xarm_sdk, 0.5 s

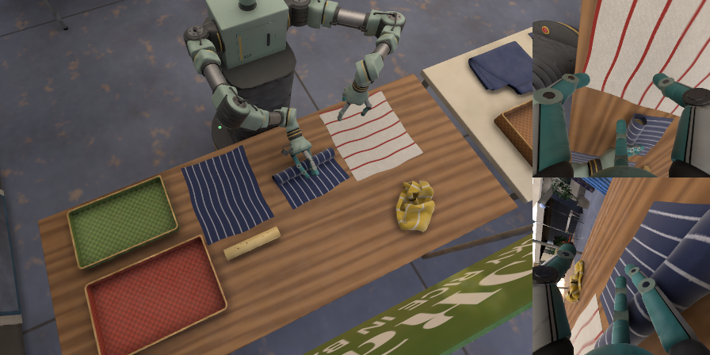R 625 3 53, 91 1 -42, -42 -1 -91, 55, tips 0 -76 147, 11 9 155, -15 8 156. L 463 265 119, 0 0 -100, 65 76 0, 99, tips 0 58 147, 50 -29 147, -50 -29 147. Base. Camera 991 -363 1203, -34 16 -93, 41 91 1
right.set_servo_cartesian([624.8, 3.3, 52.9, -114.9, -0.5, -89.1])
right.set_gripper_position(331)
right.move_thumb(0.0, -76.3, 146.7)
right.move_index(10.8, 9.2, 154.8)
right.move_middle(-14.6, 7.9, 155.5)
left.set_servo_cartesian([462.8, 264.8, 119.0, -179.9, 0.2, 139.8])
left.set_gripper_position(595)
left.move_thumb(0.0, 57.8, 146.8)
left.move_index(50.2, -28.6, 147.0)
left.move_middle(-49.9, -28.7, 146.7)
base.move(0.0, 0.0, 0.0)

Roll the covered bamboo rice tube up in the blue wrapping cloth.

right.set_servo_cartesian([648.5, 3.7, 47.3, -114.9, -0.3, -89.1])
right.set_gripper_position(344)
right.move_thumb(0.0, -75.8, 146.9)
right.move_index(12.4, 12.4, 155.4)
right.move_middle(-14.9, 8.2, 155.6)
left.set_servo_cartesian([462.8, 264.7, 119.0, -179.9, 0.2, 139.8])
left.set_gripper_position(598)
left.move_thumb(0.0, 58.0, 146.8)
left.move_index(50.6, -28.7, 147.0)
left.move_middle(-50.3, -28.8, 146.7)
